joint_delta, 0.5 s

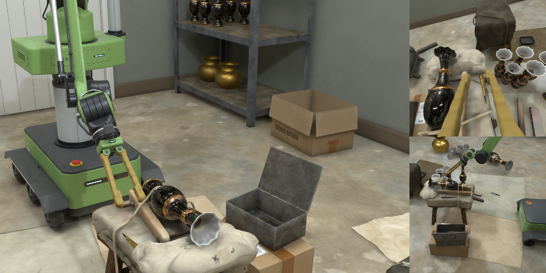R joints 15 68 153 15 46 -21, 964 -202 446, 72 0 -69, -1 -100 0, 39. Torso joints 21. Camera 1983 -653 1026, -78 51 -36, 55 84 1

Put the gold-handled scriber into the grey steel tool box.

R499534511494499508500
